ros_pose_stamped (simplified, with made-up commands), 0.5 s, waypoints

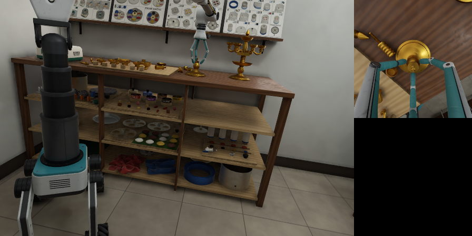R 280 -826 891, 0 0 -100, -98 19 0, 42, tips 0 -28 199, 24 14 199, -24 14 199. Base. Camera -1129 -148 1016, 87 -36 -33, -34 -93 10
pose: {position: {x: 0.2804, y: -0.8256, z: 0.8907}, orientation: {x: -0.637, y: 0.771, z: 0.001, w: 0.001}}
gripper: {position: 0.0424}
thumb: {thumb_x: 0.0000, thumb_y: -0.0276, thumb_z: 0.1995}
index: {index_x: 0.0240, index_y: 0.0136, index_z: 0.1993}
middle: {middle_x: -0.0239, middle_y: 0.0138, middle_z: 0.1993}
base: {forward: 0.0000, left: 0.0000, turn_left: 0.000}

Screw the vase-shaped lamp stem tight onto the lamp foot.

pose: {position: {x: 0.2798, y: -0.8254, z: 0.8911}, orientation: {x: -0.560, y: 0.829, z: 0.002, w: 0.001}}
gripper: {position: 0.0255}
thumb: {thumb_x: 0.0000, thumb_y: -0.0175, thumb_z: 0.1995}
index: {index_x: 0.0165, index_y: 0.0098, index_z: 0.1993}
middle: {middle_x: -0.0163, middle_y: 0.0099, middle_z: 0.1992}
base: {forward: 0.0000, left: -0.0005, turn_left: 0.001}
